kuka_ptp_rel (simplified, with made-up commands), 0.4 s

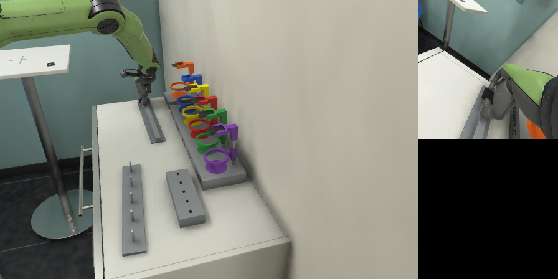R joints -53 99 72 20 98, 405 -599 16, 0 2 -100, 100 3 0, 15, tips 17 25 106, 18 67 108, 7 45 63, -10 42 56. Torso joints 735. Base. Camera -786 -500 602, 80 -24 -54, -29 -96 0

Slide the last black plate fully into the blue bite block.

PTP_REL {A1 0.26, A2 -0.39, A3 0.51, A4 -0.78, A5 -0.60}
GRIP(0.5)
SET_middle({middle_x 0.0, middle_y 0.8, middle_z -0.9})
SET_ring({ring_x -1.1, ring_y 1.7, ring_z -1.4})
SET_torso({t1 31.6})
